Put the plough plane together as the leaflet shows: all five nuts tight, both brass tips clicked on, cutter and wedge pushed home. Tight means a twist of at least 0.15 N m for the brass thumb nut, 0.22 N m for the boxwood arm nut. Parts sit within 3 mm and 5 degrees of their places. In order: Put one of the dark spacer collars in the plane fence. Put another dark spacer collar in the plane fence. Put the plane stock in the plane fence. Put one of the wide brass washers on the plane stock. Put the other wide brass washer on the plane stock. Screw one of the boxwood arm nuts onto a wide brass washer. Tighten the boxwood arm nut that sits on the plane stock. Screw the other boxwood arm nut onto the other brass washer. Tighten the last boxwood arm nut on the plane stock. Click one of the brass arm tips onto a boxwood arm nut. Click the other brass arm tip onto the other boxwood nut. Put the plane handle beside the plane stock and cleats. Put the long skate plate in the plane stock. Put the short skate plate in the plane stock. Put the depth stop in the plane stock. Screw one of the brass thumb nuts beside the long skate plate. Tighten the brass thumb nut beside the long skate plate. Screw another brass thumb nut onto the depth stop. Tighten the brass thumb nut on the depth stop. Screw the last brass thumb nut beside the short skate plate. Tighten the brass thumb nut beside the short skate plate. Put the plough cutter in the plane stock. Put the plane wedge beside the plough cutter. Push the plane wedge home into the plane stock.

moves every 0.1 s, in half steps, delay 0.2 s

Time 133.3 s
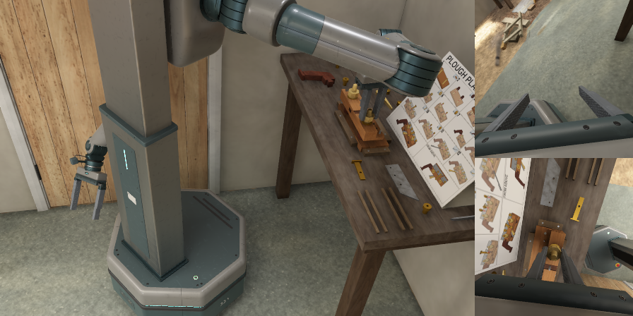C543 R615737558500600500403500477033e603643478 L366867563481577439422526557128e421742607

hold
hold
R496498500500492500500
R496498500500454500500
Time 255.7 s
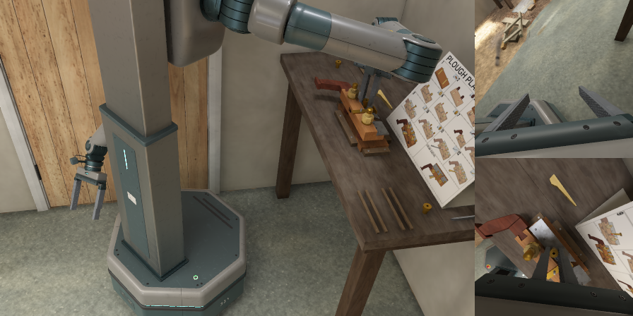C543 R620741584500600500571500430020e613650502 L366867563481577439422526557128e421742607

R496498500500642500500
R498498500500634500500
R498498500500616500500
R498498500500594500500e500502500
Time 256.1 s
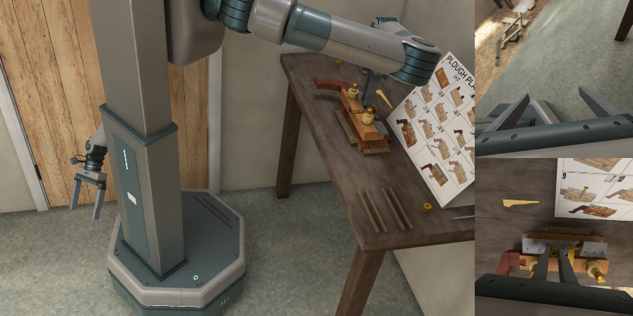C543 R620741584500600500496500400020e612652502 L366867563481577439422525557128e421742607

R498498500500574500500
R498498500500560500500
R498498500500540500500
hold
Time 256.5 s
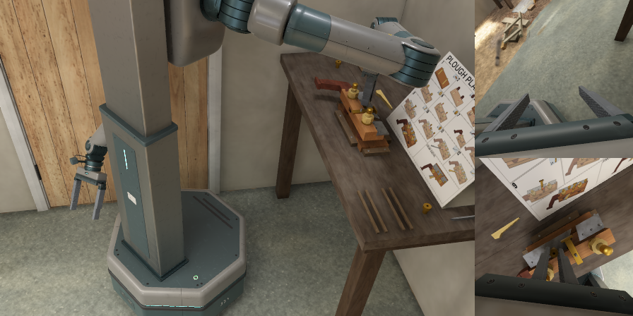C543 R620741584500600500447500415020e612653502 L366867563481577439422526557128e421742607

hold
hold
hold
R496498500500504500510
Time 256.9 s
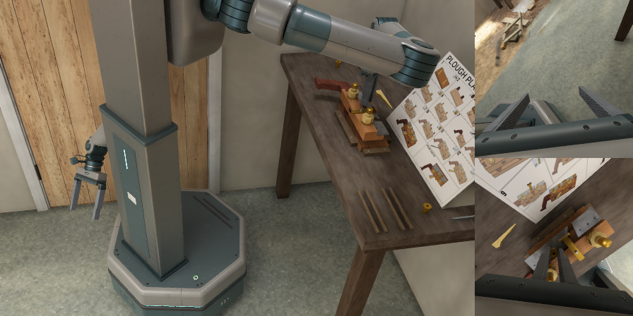C543 R620741584500600500437500422020e612653502 L366867563481577439422526557128e421742607

hold
hold
hold
R498494500
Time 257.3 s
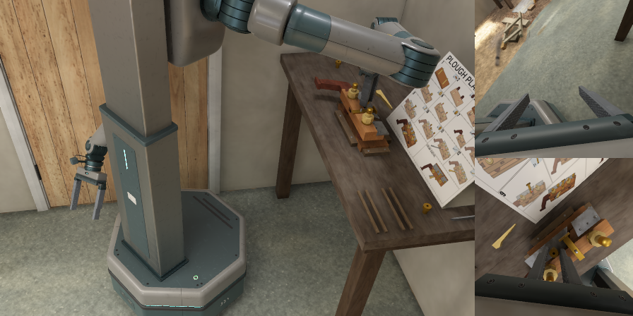C543 R620741584500600500436500423030e612653502 L366867563481577439422526557128e421742607

R498484500
R498468502
R500442508500496500500
R503424522500488500500
R511434556500466500500
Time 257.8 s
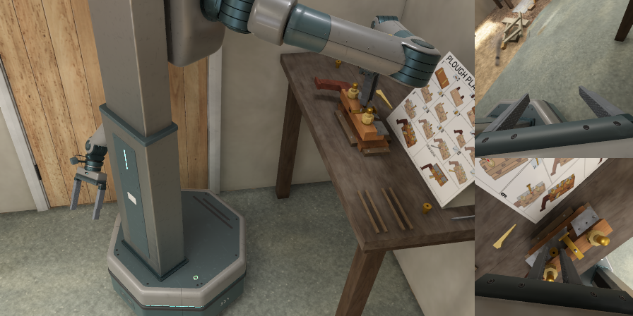C543 R620739584500600500436500424030e612652502 L366867563481577439422526557128e421742607

R518460594500442500507e522494587
R521486622500426500500e525498621
R519498636500418500500e519506634
R509508638500416498500e511512636
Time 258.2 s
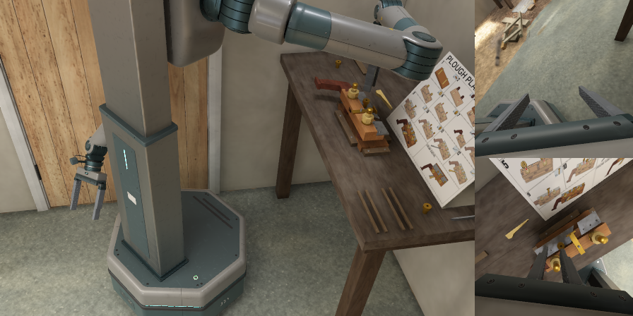C543 R622729591500600500449500414032e614650508 L366867563481577439422526557128e421742607

R499514638502416498500e503514636 Le502500500
R485522636502416498500
R477526635502416498500
R471530635502416498500
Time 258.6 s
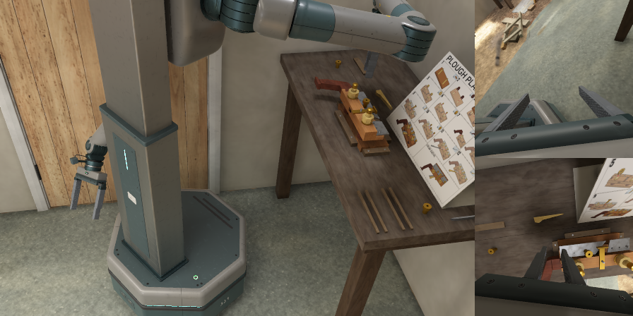C543 R625730614499600500494500400037e617651530 L366867563481577439422525557128e421741607

R469532633502418498500
R465532633502418500500
R465532633502418500500
R467532633502418498500
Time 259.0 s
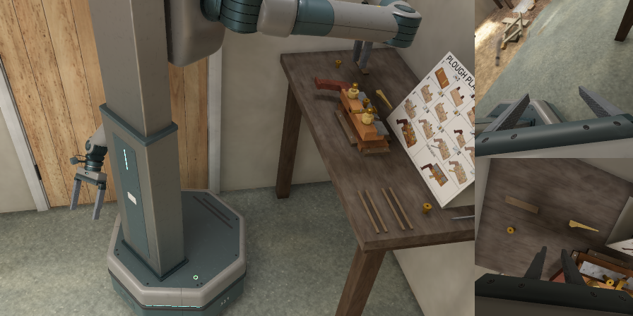C543 R621735637499600500541500409037e615654553 L366867563481577439422526556128e421742607

R467534629502418498500
R471532615502426498500
R474530597502436498500
R484530564502458498500
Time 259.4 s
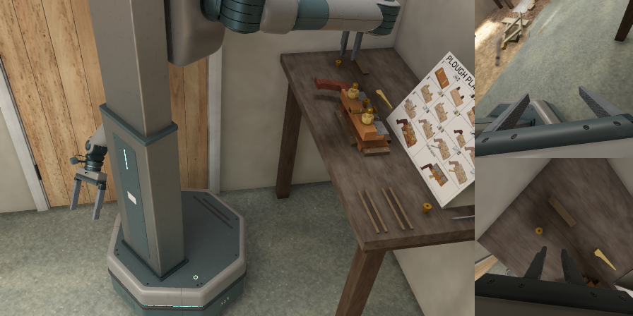C543 R616741659499600500578501438037e607658576 L366867563481577439422526556128e421742607

R491530536502476498500
R498522514
hold
hold
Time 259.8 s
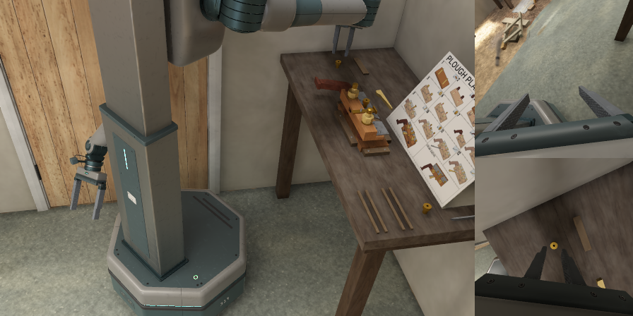C543 R613747672499600500593500463037e599661590 L366867563481577439422526556128e421742607

hold
hold
R498498498
hold
R498498496
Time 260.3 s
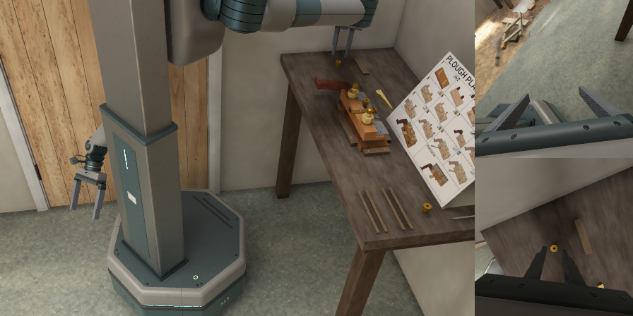C543 R613748673500600500593500464037e598662591 L366867563481577439422526556128e421742607

hold
R500498496
hold
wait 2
R500508498500504500500
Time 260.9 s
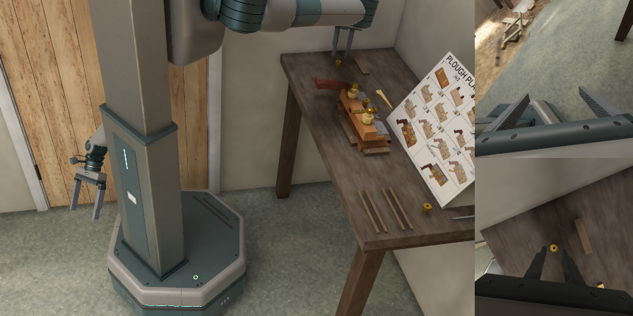C543 R613749672500600500593500464037e598662591 L366867563481577439422526556128e421742607

R500518498498506500500
R500534498498506500500
R500544498500504500500
R500542498
R500532498
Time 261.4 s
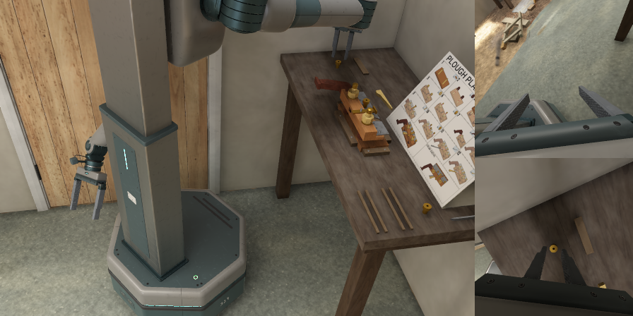C543 R613751672500600500592500462037e597663592 L366867563481577439422526556128e421742607

R498518498
hold
hold
R498498498500500500463
